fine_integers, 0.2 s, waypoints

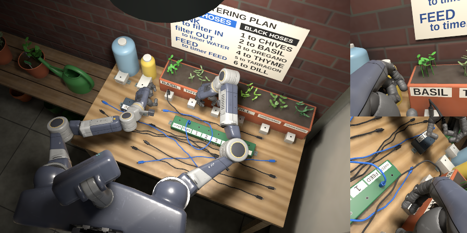R 575 -311 1028, -1 -21 -98, 4 98 -21, 32, tips 15 23 124, 23 70 125, 6 70 125, -10 40 66, -21 39 60. L 598 -64 1015, 47 -47 -75, -88 -21 -42, 18, tips 17 -24 106, 17 -70 107, 6 -44 74, -10 -40 66, -22 -39 60. Base. Camera -129 -269 2372, 42 7 -91, 13 -99 -2
57519,-31124,102795,-691,-31204,3248,3159,1520,2340,12429,2344,6992,12547,602,7005,12485,-956,4047,6646,-2124,3917,5956,59848,-6381,101476,21460,-19487,11044,1781,1739,-2420,10626,1708,-7030,10732,629,-4371,7396,-978,-4015,6635,-2151,-3912,5958,0,0,0

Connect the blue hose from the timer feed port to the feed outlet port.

58208,-29693,103794,-2140,-30725,2178,2585,1520,2690,12429,2344,6743,12547,602,6862,12485,-956,4047,6546,-2085,3933,5966,59865,-6571,100953,21770,-19606,10364,1056,1739,-2864,10625,1708,-6589,10732,625,-4392,7341,-995,-3996,6503,-2109,-3913,5953,-7,-5,3
